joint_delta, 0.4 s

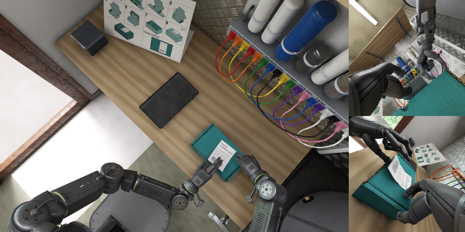R joints 66 38 -65 61 100 -61 -66, 640 -214 85, 16 1 -99, 28 96 6, 36, tips 13 15 104, 20 63 106, 5 64 105, -8 34 56, -18 33 50. L joints 37 -4 -78 70 107 71 -78, 565 -128 94, 93 -5 -38, -38 2 -93, 40, tips 12 -37 103, 17 -89 104, 4 -90 105, -9 -36 47, -18 -35 43. Torso joints 708. Base. Camera 449 -6 1059, 17 14 -98, 64 -77 0

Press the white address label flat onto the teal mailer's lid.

R499497498496497501498501t500500500i500502500m500500500r500500499l500500500 L503497502493501497503499t499500500i500500500m500500500r500500500l500500500 B500500500
